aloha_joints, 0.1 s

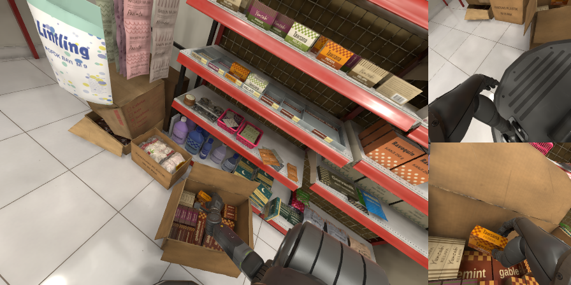R joints 4 15 8 71 -60 -37 128, 345 -512 208, 32 -20 -93, 23 -93 28, 24, tips 15 28 124, 24 67 125, 8 67 124, -10 43 56, -22 42 51. L joints -26 14 -14 121 10 -47 2, 170 131 304, -35 -13 -93, -91 28 31, 96, tips 15 12 123, 21 -106 124, 4 -106 125, -13 -107 122, -28 -104 102. Torso joints 27. Base. Head -48 29. Camera 285 -69 1050, 30 -65 -69, -66 -67 34
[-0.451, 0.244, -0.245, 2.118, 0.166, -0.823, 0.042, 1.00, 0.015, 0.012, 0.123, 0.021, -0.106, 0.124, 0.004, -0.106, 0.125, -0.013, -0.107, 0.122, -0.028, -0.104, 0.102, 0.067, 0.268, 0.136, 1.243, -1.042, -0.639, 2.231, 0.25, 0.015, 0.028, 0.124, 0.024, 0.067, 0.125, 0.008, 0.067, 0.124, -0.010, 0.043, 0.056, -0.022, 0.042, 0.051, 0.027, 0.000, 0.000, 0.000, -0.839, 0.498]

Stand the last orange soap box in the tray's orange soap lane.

[-0.451, 0.244, -0.245, 2.117, 0.166, -0.823, 0.042, 1.00, 0.015, 0.012, 0.123, 0.021, -0.106, 0.124, 0.004, -0.106, 0.125, -0.013, -0.107, 0.122, -0.028, -0.104, 0.102, 0.045, 0.264, 0.141, 1.297, -1.021, -0.657, 2.200, 0.10, 0.021, 0.067, 0.105, 0.021, 0.049, 0.119, 0.006, 0.048, 0.116, -0.010, 0.042, 0.056, -0.022, 0.042, 0.051, 0.027, 0.000, 0.000, 0.000, -0.839, 0.498]
